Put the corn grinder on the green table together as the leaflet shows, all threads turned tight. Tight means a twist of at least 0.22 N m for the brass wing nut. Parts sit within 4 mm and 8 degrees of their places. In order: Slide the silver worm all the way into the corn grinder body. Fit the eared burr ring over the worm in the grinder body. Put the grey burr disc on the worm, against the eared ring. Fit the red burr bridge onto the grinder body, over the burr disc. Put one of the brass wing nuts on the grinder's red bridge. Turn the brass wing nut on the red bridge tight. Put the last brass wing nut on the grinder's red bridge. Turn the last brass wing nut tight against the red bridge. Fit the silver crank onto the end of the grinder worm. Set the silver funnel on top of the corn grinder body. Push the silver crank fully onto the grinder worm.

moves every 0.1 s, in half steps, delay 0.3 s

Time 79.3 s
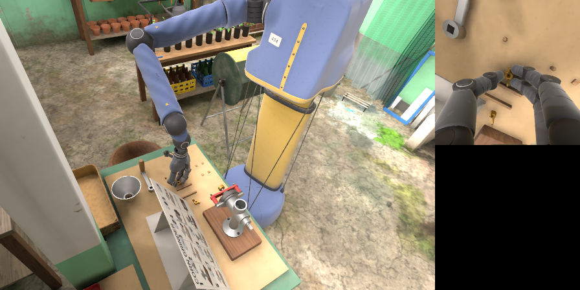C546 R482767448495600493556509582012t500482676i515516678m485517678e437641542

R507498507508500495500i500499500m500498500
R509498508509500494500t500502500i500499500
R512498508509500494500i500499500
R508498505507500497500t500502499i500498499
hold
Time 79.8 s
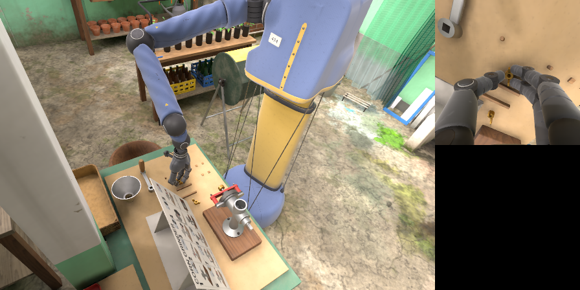C546 R483767449497600496557505582010t500483676i515515678m485516678e437641541

hold
Ri500499500m500498500
R504498500
Rt500501500m500499500
Rt500499500i500501500m500501500
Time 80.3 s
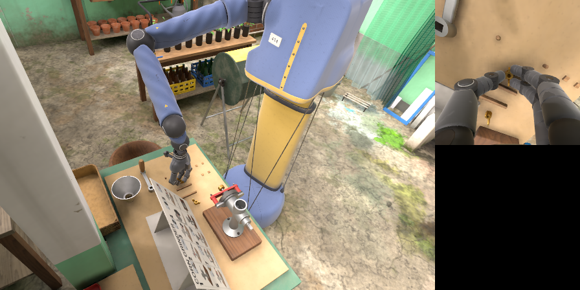C546 R484767450500600500557500582009t500484676i515514678m485516678e438641539

Rt500498500i500502500m500503500
Rt500496500i500504500m500504500
Rt500495500i500505500m500505500
hold
Rt500497500i500503500
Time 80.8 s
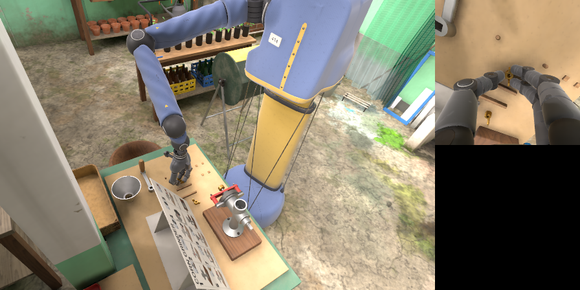C546 R484767450499600500557500582011t500483676i515516678m485517678e438641539

Ri500502500
R502500501m500501500
R502504501
R503504499
hold
hold
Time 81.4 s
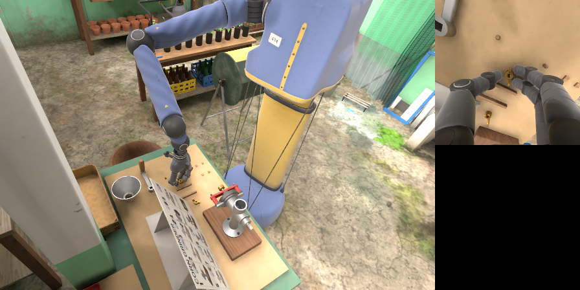C546 R484767450499600500557500582021t500477676i515521678m485521678e438641539

R503500499t500504500i500496500m500496500
hold
Rt500504500i500496500
Rt500504500i500496500m500496500
Rt500504500i500496500m500496500
Rt500504500i500496500m500496500
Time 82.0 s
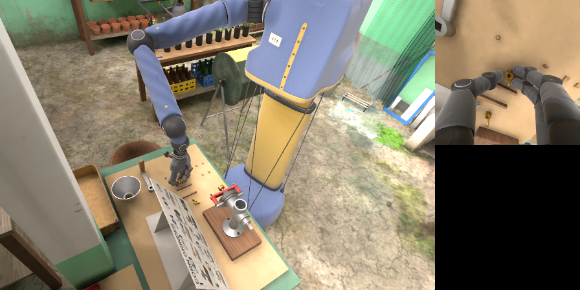C546 R484767450500600500556500583017t500480676i515519678m485519678e438641539

Rt500504500i500495500m500496500
R502500501t500501500i500499500m500499500
Rt500504498i500498499m500498499
Rt500507497i500496498m500496498
R502498501i500495498m500495498
